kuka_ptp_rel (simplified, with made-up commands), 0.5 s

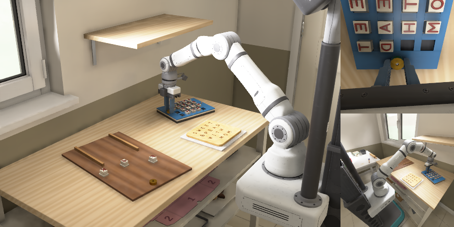R joints 15 48 72 1 61 89, 696 -172 39, -1 2 -100, -97 26 1, 24. Torso joints 405. Base. Camera -370 1370 834, 52 -76 -40, -82 -57 0

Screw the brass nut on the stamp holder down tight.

PTP_REL {A1 0.00, A2 -0.48, A3 -0.33, A4 -0.12, A5 0.91, A6 -7.38}
GRIP(39.3)
